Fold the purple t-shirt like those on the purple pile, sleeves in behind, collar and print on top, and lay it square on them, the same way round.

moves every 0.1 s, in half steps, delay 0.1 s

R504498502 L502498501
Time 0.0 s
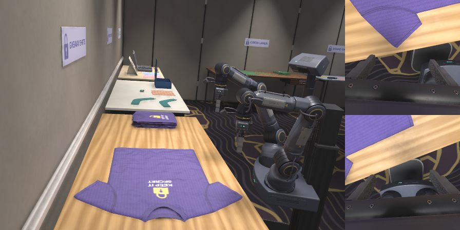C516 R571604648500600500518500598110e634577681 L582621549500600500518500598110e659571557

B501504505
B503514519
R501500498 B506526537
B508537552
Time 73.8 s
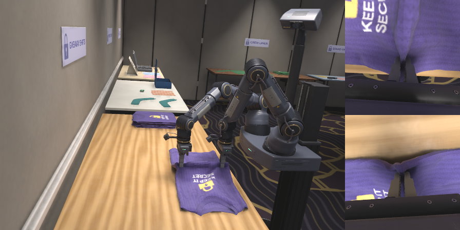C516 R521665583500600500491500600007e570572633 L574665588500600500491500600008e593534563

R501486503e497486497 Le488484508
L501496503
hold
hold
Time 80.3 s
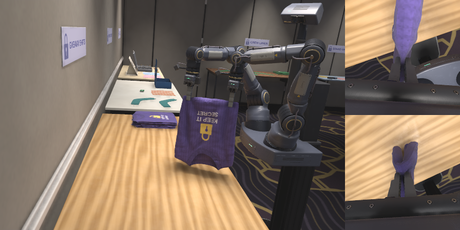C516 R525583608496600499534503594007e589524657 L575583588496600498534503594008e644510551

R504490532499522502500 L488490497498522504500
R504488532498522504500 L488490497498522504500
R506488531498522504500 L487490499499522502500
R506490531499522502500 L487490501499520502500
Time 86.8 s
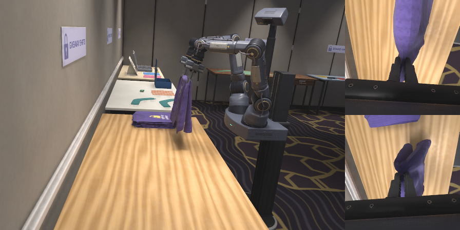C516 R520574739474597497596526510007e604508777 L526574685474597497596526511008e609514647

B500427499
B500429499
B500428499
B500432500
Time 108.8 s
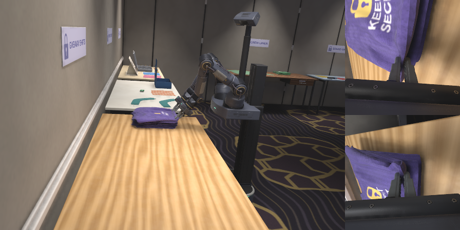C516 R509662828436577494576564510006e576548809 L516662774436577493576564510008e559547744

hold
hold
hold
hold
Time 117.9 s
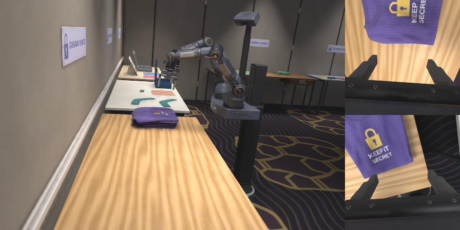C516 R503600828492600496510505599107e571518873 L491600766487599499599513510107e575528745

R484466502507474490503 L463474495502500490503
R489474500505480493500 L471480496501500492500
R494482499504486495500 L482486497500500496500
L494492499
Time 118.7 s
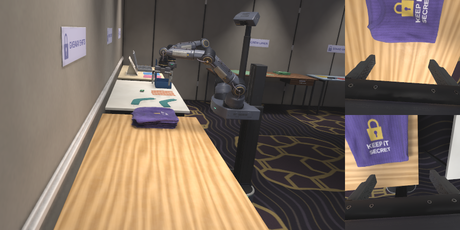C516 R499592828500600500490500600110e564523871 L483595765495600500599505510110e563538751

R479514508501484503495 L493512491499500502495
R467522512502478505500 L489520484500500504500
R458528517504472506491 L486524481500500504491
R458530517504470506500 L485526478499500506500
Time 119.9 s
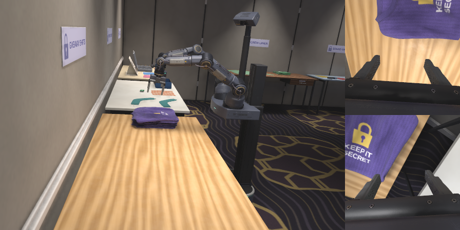C516 R473612837487599503433489573087e550537871 L473612753485599499598516510087e560545746

R468530513504468506497 L488530486500500504497
R469532511502468505500 L488530486499500506500
R470530509501470507496 L490528487499500506496
R473532508503470508500 L490530489499500506500
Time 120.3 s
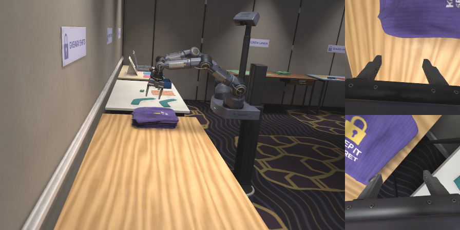C516 R466619839482598501418485554080e546543872 L469619750481598499598519510080e558548744

R475530507504470506497 L489530491498500506497
R478532506504468506500 L491530492498500504500
R480532507501470507497 L492530494500500504497
R480538507502472505500 L490536493499500506500
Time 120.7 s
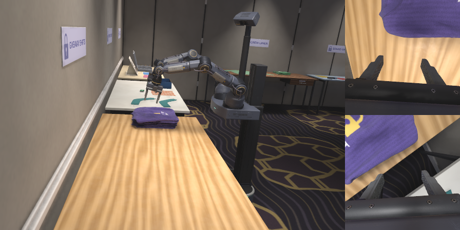C516 R460626840478597499408479533074e543548874 L467626748478597498597522510074e557552743

R478546506504474506500 L489544495
R474558504505478504500 L487558494499500502500
R472564505505482504496 L483564493501500503496
R472568505505482504500 L485570494501500503500
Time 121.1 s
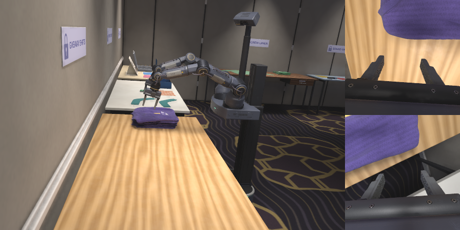C516 R454639841475597498404476516070e538558873 L463639746476597498596524509070e553559743

R476570505504482502497 L485572496498500504497
R480570502504482502500 L486572496
R481570503505482504500 L488572497
R485572500505482504500 L490574498501500503500
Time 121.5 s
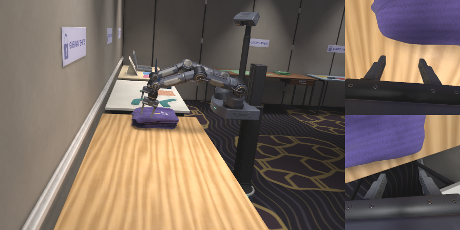C516 R449655842474597497403474501067e534572870 L460655745474597497596526509067e549571744

R487566499505484504497 L489570500500500504497
R494552498504488502500 L493556501
R499538497502490501500 L497542501
R503518499 L500520500
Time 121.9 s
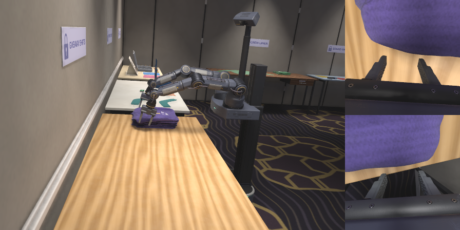C516 R447666842473596497404473492064e532581868 L457668745473596497596527509064e547580746

L502504501
hold
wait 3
R504498500
R505498498
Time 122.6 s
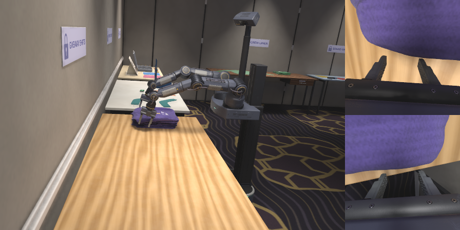C516 R447668842473596497404473490064e532583868 L457669745473596497596527509064e546583746

hold
hold
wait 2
R503496497 L502498505
R504498495 L502498510
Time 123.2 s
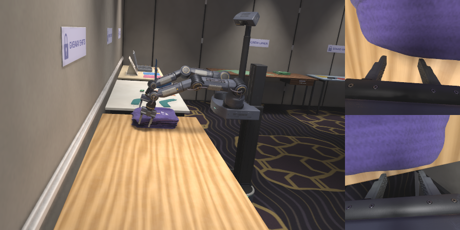C516 R447668841473596497404473490064e532583868 L457669745473596497596527509064e546583747

R504498491 L502498510
R504498491 L502498512
R504498491 L502498512
R504500491 L501498513
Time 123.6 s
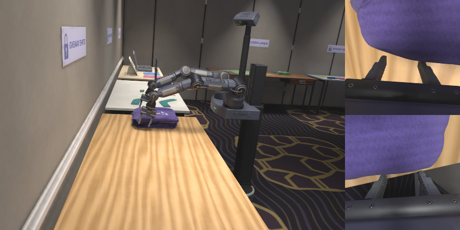C516 R447668839473596497404473490064e532583866 L457669748473596497596527509064e546583748

R504500491 L501498513
R506498492 L502498512
R506500492 L502500510
R504500491 L503500512
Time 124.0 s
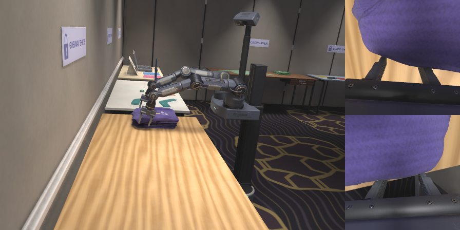C516 R447668837473596497404473490064e532583865 L457670750473596497596527509064e546583749

R504502491 L503502512
R504502491 L502502510
R504502491 L502504510
R503502493 L500502511
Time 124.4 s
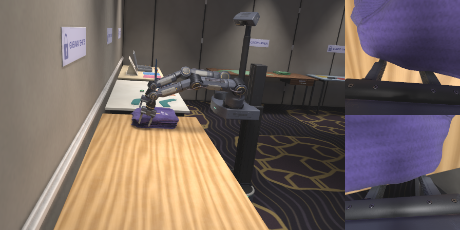C516 R447669835473596497404473491064e532584864 L457670752473596497596527509064e545583750

R505504493 L502504512
R505504493 L502504510
R503504493 L502506510
R503504493 L502506510
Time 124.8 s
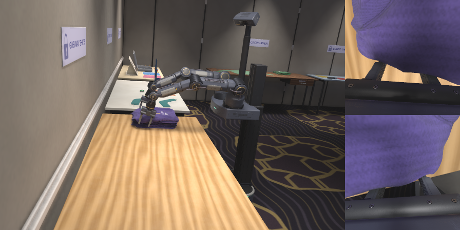C516 R448670833473596497404473490064e532585862 L456672754473596497596527509064e545584752

R506506492 L502504510
R505504493 L503502508
R504502495 L504502506
L503500503
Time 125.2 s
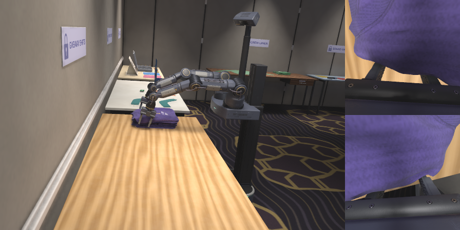C516 R448671832473596497404473490064e532587861 L456673756473596497596528509064e545585753

hold
hold
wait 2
R500498511 L502498490
R497496523 L501498477
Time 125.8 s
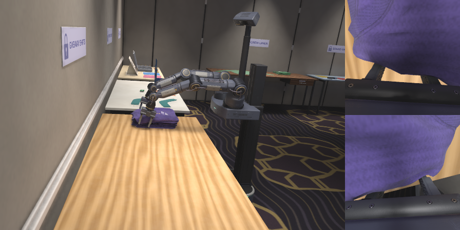C516 R448671831473596497404473490064e532587861 L456673756473596497596527509064e545586753

R498494536 L504496460
R501488544500500500505 L509488454500500500505
R507474540 L514470467
R513460525502500501507 L521456487500500500507
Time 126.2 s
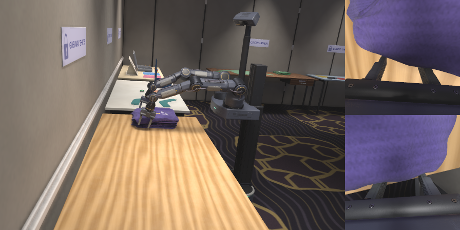C516 R447670839473596497404473490064e532583867 L457672748473596497596527509064e546583747

R516448513e504456526 L519446497
R515446506500500500503e507460520 L516444498500498500503
R515446506e506460516 L515442500e513460486
R514446502 L513444499500500500500
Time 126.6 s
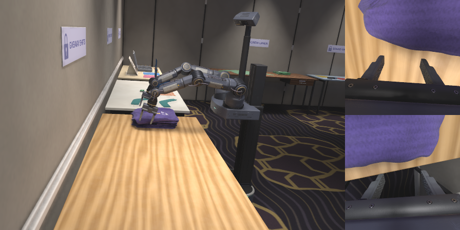C516 R450659842473596498404472490074e534572872 L460660747473596497596528510074e549571744

R514444502 L513442499
R517446501500500500504 L513444501500500500505
R517446501 L513444501
R515446500500500500503 L514442502
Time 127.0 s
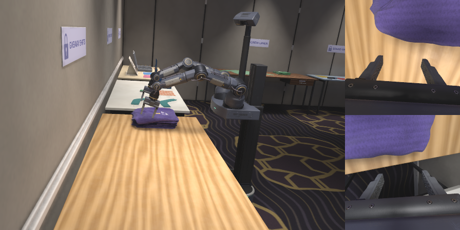C516 R453648842473596498404472490078e536562875 L462648746473596497596528510079e552562742

R516446498 L514442502
R518444499499500497504 L514442502501500498507
R520446498500500496500 L518444503501500494500
R521446496501500492505 L519444506501500492504
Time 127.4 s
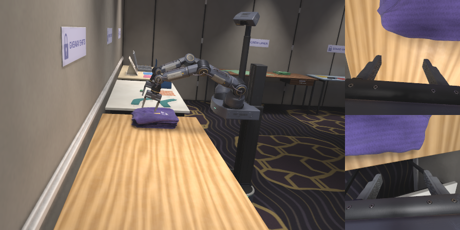C516 R456636842474596497404474490085e540554876 L465636747474596497596527510086e556554742

R520448493501500492500 L519446511501500492500
R521448492501500492504 L519448512501500492504
R523448492501500492500 L520448515501500492500
R524446489499500491504 L521446518499500491504
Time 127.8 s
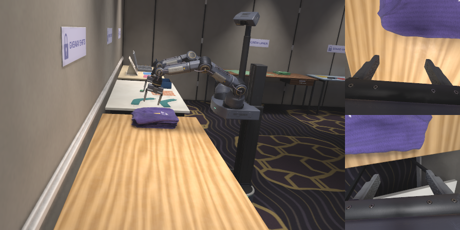C516 R460625840480598498403480490094e542550875 L469624749480598498597520510094e558549743

R525448487499500491500 L522448520499500491500
R524450489501500492503 L522450520501500492504
R525450487501500494500 L521450522501500494500
R523450486501500494504 L521450522501500494503
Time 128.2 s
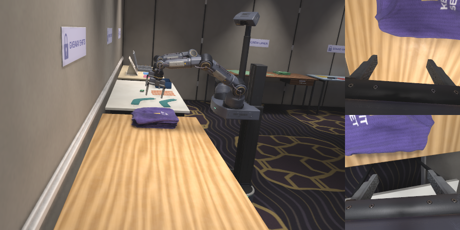C516 R465613837486599498402486490101e544545873 L473613753486599499598514510102e560545746

R523450486501500492500 L521452522501500492500
R524452484501500492503 L520452524501500492504
R525452487501500494500 L520452524501500494500
R526452485501500494500 L522452525501500494500
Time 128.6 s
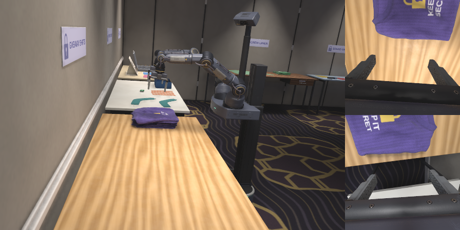C516 R470603834491600499401491490108e546543870 L477603758491600499599509510109e561541749

R523460488 L520460519500500496500
R515474491502500496500 L513472514500500496500
R508486497 L508486508
R504496500
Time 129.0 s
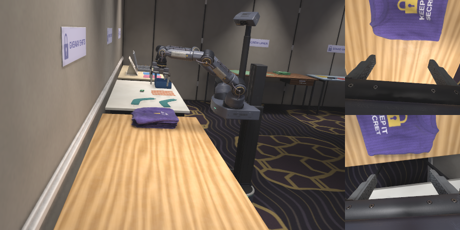C516 R473595832495600500401495490108e547542867 L480595762495600499599505510109e561540752

hold
hold
hold
hold
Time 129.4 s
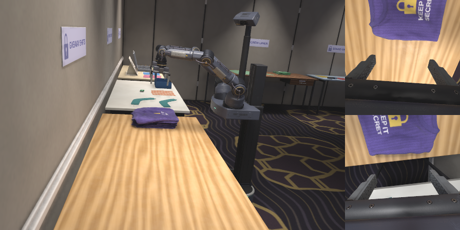C516 R474595831495600500401495490108e547541867 L480595762495600499599505510109e561540752

R502500501
hold
hold
hold
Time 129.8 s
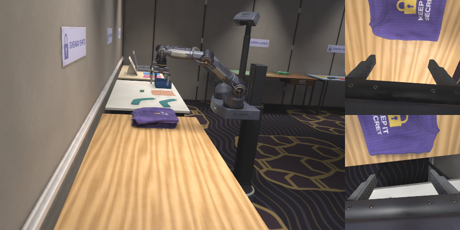C516 R473595831495600500401495490108e547542867 L480595762495600499599505510109e561540752

hold
hold
hold
hold
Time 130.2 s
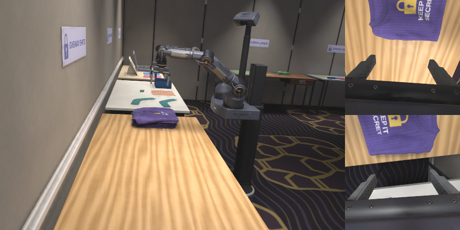C516 R473595831495600500401495490108e547542867 L480595762495600499599505510109e561540752

done
